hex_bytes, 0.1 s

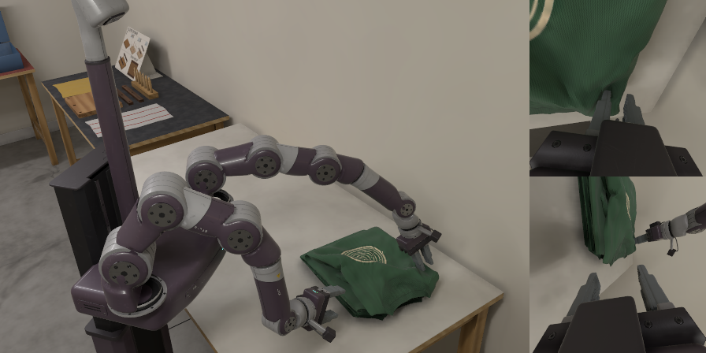R 125 984 1028, 65 42 63, 30 -91 30, 60. L 421 1053 1251, 36 93 -5, 83 -29 47, 23. Base. Camera 1137, -3 50 87, 100 6 0

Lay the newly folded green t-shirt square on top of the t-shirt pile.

8008008008008008005C37EE81E740800800800B46800800800
